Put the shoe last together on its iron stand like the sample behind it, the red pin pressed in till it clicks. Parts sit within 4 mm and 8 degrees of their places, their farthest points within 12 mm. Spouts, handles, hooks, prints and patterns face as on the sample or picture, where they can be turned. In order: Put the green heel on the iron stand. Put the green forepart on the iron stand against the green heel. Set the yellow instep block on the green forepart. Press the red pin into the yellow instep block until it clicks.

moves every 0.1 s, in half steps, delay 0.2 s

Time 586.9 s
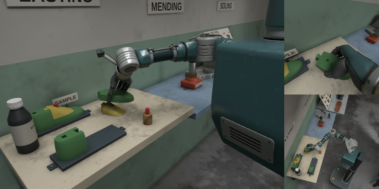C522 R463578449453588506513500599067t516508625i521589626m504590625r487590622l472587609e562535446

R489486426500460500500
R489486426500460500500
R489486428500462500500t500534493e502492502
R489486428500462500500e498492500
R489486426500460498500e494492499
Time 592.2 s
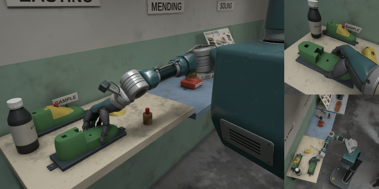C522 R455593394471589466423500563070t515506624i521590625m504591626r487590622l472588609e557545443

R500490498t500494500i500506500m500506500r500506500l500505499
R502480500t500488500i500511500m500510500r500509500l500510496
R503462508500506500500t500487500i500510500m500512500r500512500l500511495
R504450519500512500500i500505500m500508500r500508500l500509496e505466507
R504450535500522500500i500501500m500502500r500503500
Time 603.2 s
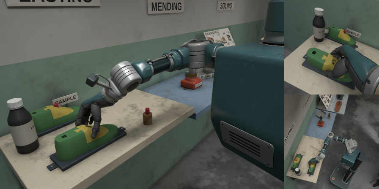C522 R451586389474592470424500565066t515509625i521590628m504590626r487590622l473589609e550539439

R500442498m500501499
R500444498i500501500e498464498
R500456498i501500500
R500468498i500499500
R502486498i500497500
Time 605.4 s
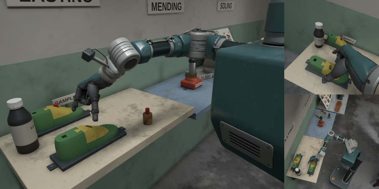C522 R451570389474592470424500565070t515488623i515601625m506544575r490540569l479538561e550530438

R506500501t500510501i500496500r500501498l500501499
R513500508498502502500t500516501i500490500l500501499
R526500517496502503500t500516501i500491500
R539500527491502507500t500513500r500500499
R556502539489504511500t500513500i500494499
R570504551484504514500t500514500i500490500e600530553
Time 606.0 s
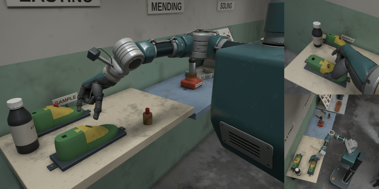C522 R455570391472591468424500566049t515503624i515591626m506544575r490540567l479539560e553531441

R582504558484504516500t500512500i500489500
R589504561482504516500t500510500i500488500
R589504563482504516500t500501500i500489500
R589506563482504516500t500501500i500495500e645536518
R587508563482504516500t500502500i500496500e645530504
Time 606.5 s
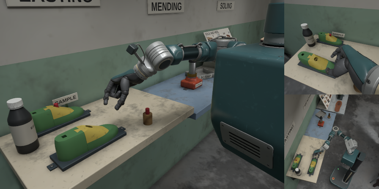C522 R474570406459581457427499569025t515521624i515577626m506544575r490540566l479539560e579539452

R587506561482506518500e646524492
R583510561482506518500i500494499e641520481
R582514558484504516500t501508498i501488497m500500497r500500498l500500498e630510472
R568522551486504514500t500501500i499500500m501500500r499500500l500500499e609504469
R554530537489502511500m500500501r500500501l500500501e580504471
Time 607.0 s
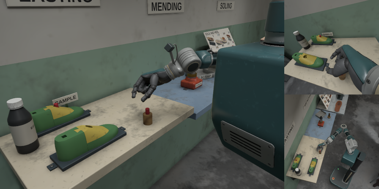C522 R496572423445565448431499572019t515522624i516570625m506544574r490540566l479539560e616547453

R534532522493502507500m500500502r500500501l500500501
R515528510i500502500
R502520500
R498510496500500500500
R498502496
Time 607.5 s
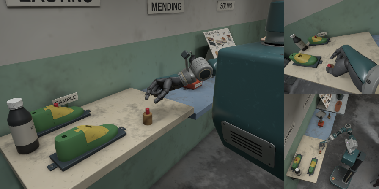C522 R506578431440557445432499573019t515523624i515571625m506543575r490540566l479539560e634549447

hold
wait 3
R497500496
hold
hold
hold
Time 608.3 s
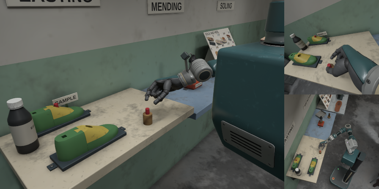C522 R506579431440557444432499573019t515523624i515571625m506543575r490540566l478539560e634550447

R497506494
R493514491
R487526488502500500500
R485530488
R488528486
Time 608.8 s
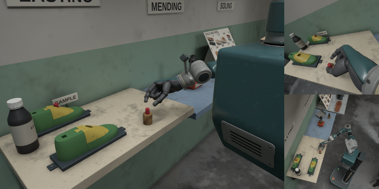C522 R505581430440557444432499573019t515523624i515571625m506543575r490540566l478539560e633551447

R489520489
hold
hold
hold
R500500496t500505500i500496500
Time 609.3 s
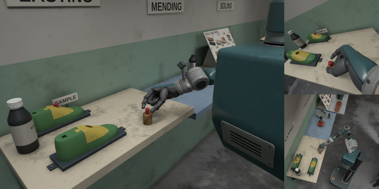C522 R502586428440557445432499573019t515523624i515571625m506543575r490540566l478539560e630556447

hold
Rt500505500i500496500
Rt500504500i500496500
Rt500504500i500496500
Ri500496500
Rt499504500i500495500
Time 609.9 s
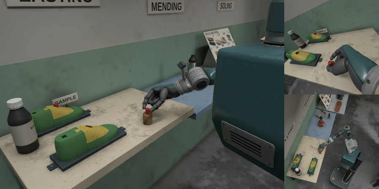C522 R502586428440557445432499573010t516529624i516566625m506543574r490540566l478539560e630556447

Rt499504500i500495500
Rt499504500i500495500
Rt501505498i501495498
Rt502517494i503483494m500500497r500500498l500500498
Rt503528488i505473487r500500497l501500497
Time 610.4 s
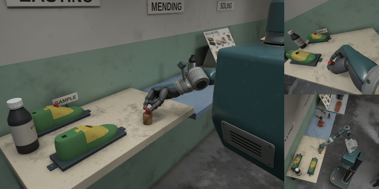C522 R502586428439557445432499573004t515533625i515561626m506543574r490540566l478539560e630556447

R498494496t504531486i506471486m500500497r500500497
R498486496i505471485m500500497r500500497l501501497
R495470495m500500497r500500497
R491456491m500500497r500500497l501500498
R476446481502498500500m500500497r500500497l500500498
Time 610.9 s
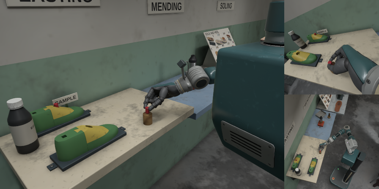C522 R502585428440557445432499573002t515535624i516559625m506544571r490540562l479540556e630556447

R456442466e449484520
R435446452500496500500m500500497r500501497l500500498
R422458442
R417468438500496500500m500500497l500501498
R415474435e390508509
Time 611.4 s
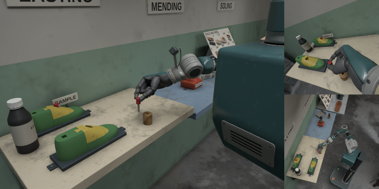C522 R492571420441558444430499572002t515535624i516559625m506544566r490540558l479540553e620552451

R415478435500498500500m500501498r499501499e391504503
R415480435500498500500e390502495
R415482437500496500500e393502487
R419484440m500500499r500501499l500501499e399500482
R428488445500498500500e412498479
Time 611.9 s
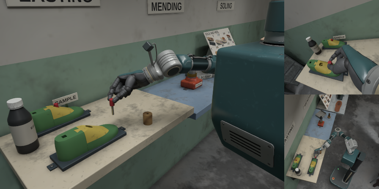C522 R470565404443558442428499570002t515535624i516559625m506545563r490541557l478541551e591554453

R441494453e430500479
R458502467500498500500
R476510481
R489512491
hold
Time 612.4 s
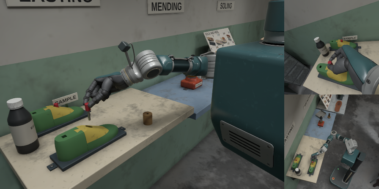C522 R455564393444558440427500568002t515535624i516559625m506545563r490542556l478542551e570554448

R500502496
hold
hold
hold
R498504500
R498510500
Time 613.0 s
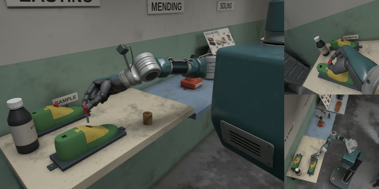C522 R454565392444558440427500568002t515535624i516559625m506545563r490542556l478542551e569555447

R500518500
R500520498
R500520498498500502500
R498514498
R500508498500500500500
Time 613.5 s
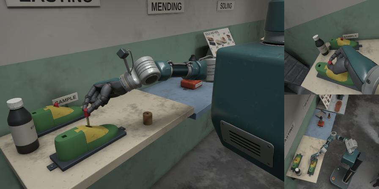C522 R454569393444557440427500568002t515535624i516559625m506545563r490542556l478542551e570557446

Rt505530486r500501500
hold
hold
R498506498
R500512496
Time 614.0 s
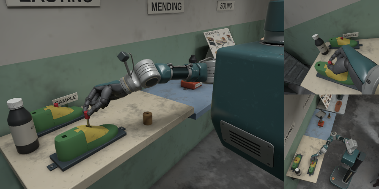C522 R454570393444557440427500568002t516535624i516559625m506545563r490543556l478542551e570559446

R500520496
R500522496
R498524498e502508498
R500526498
R500524498
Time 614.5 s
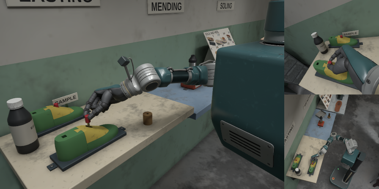C522 R454574393444557440427500568002t516535624i516560625m506545563r490543556l478542551e571562445

R500526498
R498524498
R498530498
R500534496
R500536496
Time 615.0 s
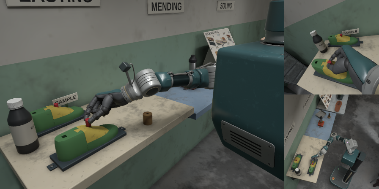C522 R454578393443556440427499568002t518535624i517559625m506545563r490543556l478542551e571564445

R498528496
R500524496
R500524496
hold
hold
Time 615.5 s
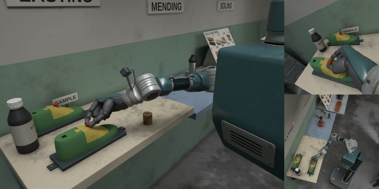C522 R454581393443556440427498568002t519535624i517559625m506545563r490543556l478542551e572567444

R498514496
R498506496
R498500496
R498494496
R498494496
hold
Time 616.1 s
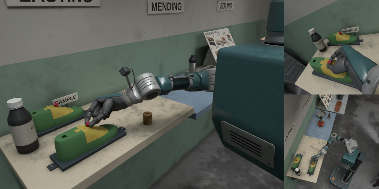C522 R454581393444557440427499568002t518535624i517559625m506545563r490543556l478542551e572566444

hold
Rt502524490i503478490
Rt501508498i501492498
Rt500499500i499500500
R500498496502500500500t500498500i496501499
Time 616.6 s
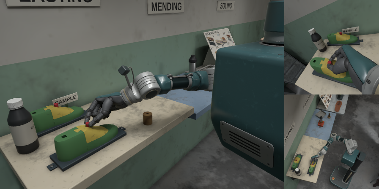C522 R454581393444557440427500568002t517535624i518559625m506545563r490543556l478542551e572566444

Rt501498500i499501499
Rt501498500i499501500
Rt500493500i499505500m500500502r500499501l500499501
R500500498t499488500i498512500m500499506r500500503l501497503
R498492498t499485500i499517500m500498507r500499504l500499504e499486506
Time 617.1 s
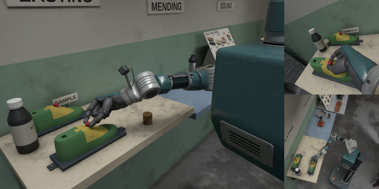C522 R454580393444558440427499568007t517532624i517563625m506545563r490543556l478542551e571566444

R500480500i499511500m500499507r500500505l501498504
R502462500t499493500m500500506r500498505l501499505
R505450505r500500503l501499504
R514438514r500500502
R525434525m500500501r500500502l500500502
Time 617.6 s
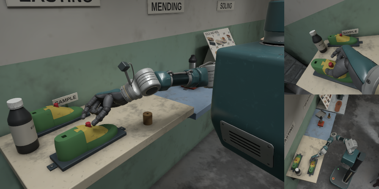C522 R454576393444557440427499568029t516516624i515578625m506543571r490542562l479539556e571562445

R534434534r500499503e537444527
R540438539
R536448535
R529458528
R518470518
